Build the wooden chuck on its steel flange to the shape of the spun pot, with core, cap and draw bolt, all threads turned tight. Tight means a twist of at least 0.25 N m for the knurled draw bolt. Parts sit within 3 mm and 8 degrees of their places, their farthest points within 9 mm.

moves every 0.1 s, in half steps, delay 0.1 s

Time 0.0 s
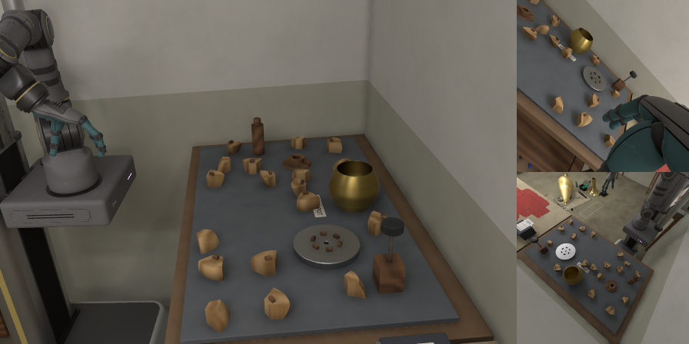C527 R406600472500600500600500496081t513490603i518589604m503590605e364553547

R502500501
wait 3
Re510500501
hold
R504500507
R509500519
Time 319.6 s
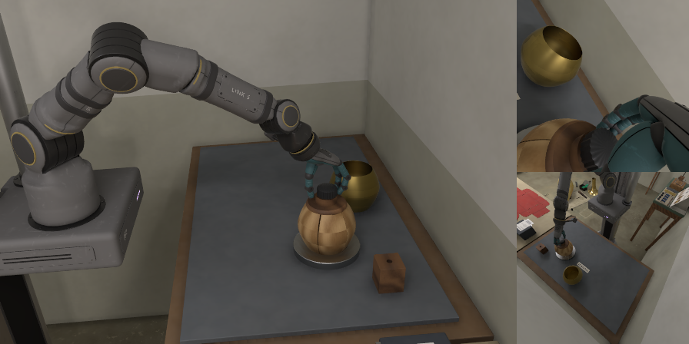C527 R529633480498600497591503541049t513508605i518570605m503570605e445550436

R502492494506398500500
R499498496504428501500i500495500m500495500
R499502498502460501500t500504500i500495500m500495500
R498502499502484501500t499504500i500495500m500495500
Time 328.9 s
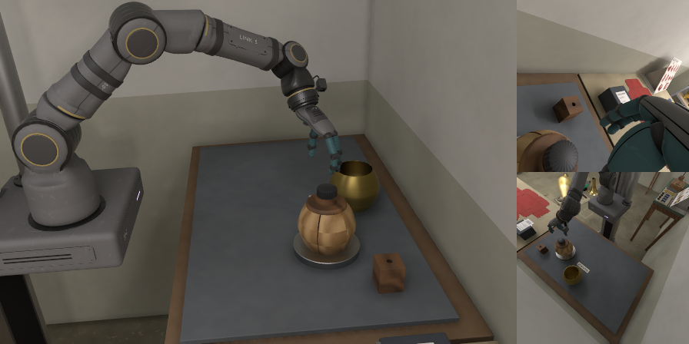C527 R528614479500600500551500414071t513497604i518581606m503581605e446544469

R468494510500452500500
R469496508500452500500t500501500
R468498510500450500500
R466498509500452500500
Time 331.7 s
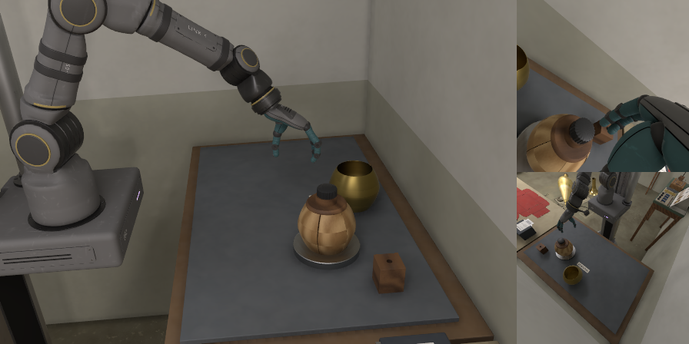C527 R514613484500600500595500470070t513498604i518581606m503581605e425528462

done
